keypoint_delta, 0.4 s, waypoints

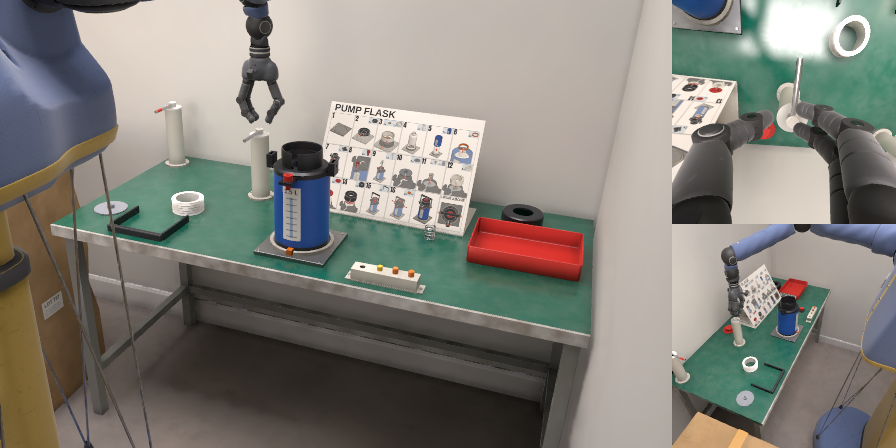R -212 571 1947, 0 100 -1, -95 0 32, 27, tips 0 -26 176, 15 24 178, -15 24 178. Base. Camera 846, 1 43 90, 100 -2 0

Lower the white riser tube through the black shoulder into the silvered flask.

R493505526505500501497501504t500500500i500500500m500500500 B500500500
